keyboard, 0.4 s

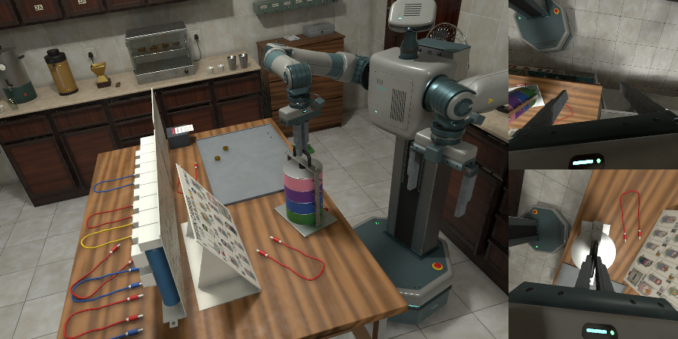R 90 634 1089, 0 100 0, -87 0 -50, 11. L 389 610 755, 0 100 0, 50 0 -87, 128. Base. Camera 915, -6 53 84, 99 11 0

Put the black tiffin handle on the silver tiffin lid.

R> f2 w1 z29
